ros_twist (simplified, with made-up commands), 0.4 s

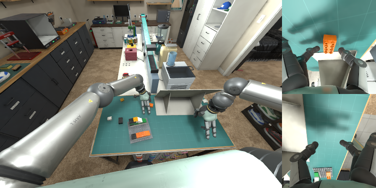R 337 -432 132, 0 0 -100, -100 -8 0, 59, tips 0 -39 145, 23 102 129, 0 38 146, -23 102 129. L 586 -157 40, -16 -38 -91, 93 -38 0, 51, tips 0 36 145, 23 -102 129, 0 -33 146, -23 -98 133. Base. Camera 132 -16 718, 64 -10 -76, -15 -99 0

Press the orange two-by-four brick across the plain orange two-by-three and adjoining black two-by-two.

right_twist: {linear: {x: 0.000, y: 0.000, z: 0.000}, angular: {x: 0.00, y: 0.00, z: 0.00}}
right_gripper: {position: 0.060}
right_thumb: {thumb_x: 0.000, thumb_y: 0.000, thumb_z: 0.000}
right_index: {index_x: 0.000, index_y: 0.000, index_z: 0.000}
right_middle: {middle_x: 0.000, middle_y: 0.000, middle_z: 0.000}
right_ring: {ring_x: 0.000, ring_y: 0.000, ring_z: 0.000}
left_twist: {linear: {x: 0.002, y: -0.001, z: -0.018}, angular: {x: 0.00, y: -0.01, z: -0.02}}
left_gripper: {position: 0.037}
left_thumb: {thumb_x: 0.000, thumb_y: -0.013, thumb_z: 0.000}
left_index: {index_x: 0.000, index_y: 0.000, index_z: 0.000}
left_middle: {middle_x: 0.000, middle_y: 0.014, middle_z: 0.000}
left_ring: {ring_x: 0.000, ring_y: 0.000, ring_z: 0.000}
cmd_vel: {linear: {x: 0.000, y: 0.000}, angular: {z: 0.000}}
